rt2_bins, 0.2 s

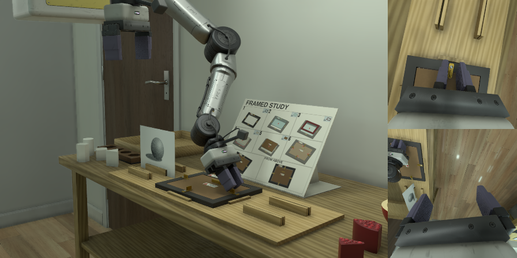R 506 -74 1150, 1 3 -100, 39 -92 -2, 94. L 523 229 804, 64 6 -77, 8 -100 0, 20. Base. Camera 1354 -549 1140, -78 60 -16, 61 79 0

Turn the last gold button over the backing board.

0 128 128 128 128 128 128 0 125 128 141 128 128 128 184 128 128 128
